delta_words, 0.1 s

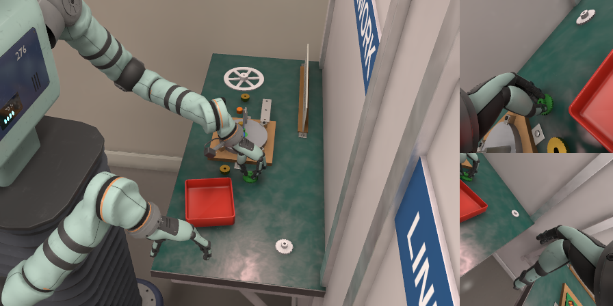R -90 765 512, 0 100 0, 100 0 3, 81, tips 13 -10 103, 18 89 104, 3 90 105. L 61 909 855, 0 100 0, -99 0 12, 8, tips 13 -28 105, 21 -48 106, 5 -50 105. Base. Camera 928, 0 70 72, 100 -1 0

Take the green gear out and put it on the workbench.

R right 0t500500500i500500500m500500500 L up 1 cw 1 open 3t500502500i500498500m500498500 B500500500
